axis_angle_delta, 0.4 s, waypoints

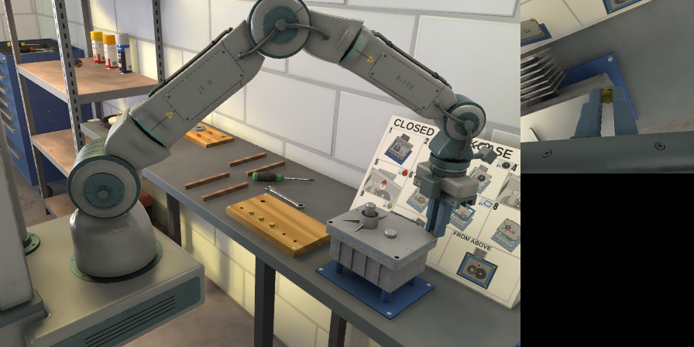R 548 -364 141, 0 0 -100, -31 -95 0, 11. Base. Camera -214 -694 582, 61 68 -40, 75 -66 2

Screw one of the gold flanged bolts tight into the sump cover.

position: 0.0 -0.1 -0.1; rotation: -0.01 0.00 -1.00 2.8; gripper: 0.0
base: 0.0 0.0 0.0
